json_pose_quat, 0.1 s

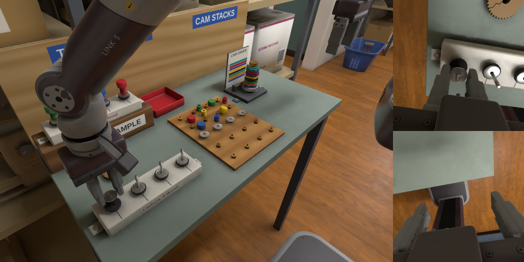R 331 -159 212, 0 0 -100, 0 -100 0, 94. L 412 562 77, -1 0 -100, -2 -100 0, 27. Base. Camera 87 637 454, 58 -53 -62, -67 -74 1
{"right": {"position": [0.331, -0.159, 0.212], "rotation": [0.001, 1.000, 0.000, -0.001], "gripper": 0.094}, "left": {"position": [0.412, 0.562, 0.077], "rotation": [0.001, 1.000, -0.008, -0.003], "gripper": 0.027}, "base": [0.000, 0.000, 0.000]}

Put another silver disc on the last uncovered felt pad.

{"right": {"rotation": [0.000, 1.000, 0.000, 0.000]}, "left": {"position": [0.412, 0.562, 0.072], "rotation": [0.001, 1.000, -0.008, -0.002], "gripper": 0.020}}
